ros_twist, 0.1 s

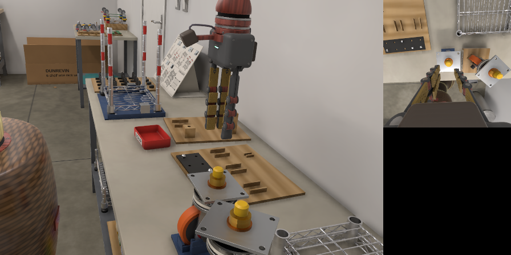R 537 -68 294, 0 0 -100, 14 -99 0, 40. Base. Camera 337 -684 542, 20 90 -38, 98 -19 7

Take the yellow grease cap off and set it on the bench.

twist: {linear: {x: -0.001, y: -0.002, z: -0.037}, angular: {x: 0.00, y: 0.00, z: 0.00}}
gripper: {position: 0.040}
cmd_vel: {linear: {x: 0.000, y: 0.000}, angular: {z: 0.00}}
